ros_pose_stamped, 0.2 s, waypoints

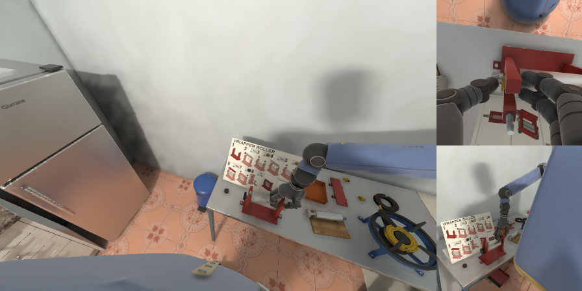R 555 -146 138, -2 4 -100, -9 99 4, 33, tips 0 -28 176, 15 28 178, -15 26 177. Camera 133 25 877, 66 28 -70, 38 -92 -1
pose: {position: {x: 0.5549, y: -0.1459, z: 0.1379}, orientation: {x: 0.046, y: -0.999, z: -0.021, w: 0.010}}
gripper: {position: 0.0327}
thumb: {thumb_x: 0.0000, thumb_y: -0.0284, thumb_z: 0.1763}
index: {index_x: 0.0152, index_y: 0.0277, index_z: 0.1782}
middle: {middle_x: -0.0152, middle_y: 0.0261, middle_z: 0.1769}

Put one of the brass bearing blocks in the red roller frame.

pose: {position: {x: 0.5535, y: -0.1457, z: 0.1524}, orientation: {x: 0.046, y: -0.999, z: -0.018, w: 0.012}}
gripper: {position: 0.0362}
thumb: {thumb_x: 0.0000, thumb_y: -0.0291, thumb_z: 0.1762}
index: {index_x: 0.0152, index_y: 0.0271, index_z: 0.1788}
middle: {middle_x: -0.0152, middle_y: 0.0348, middle_z: 0.1797}
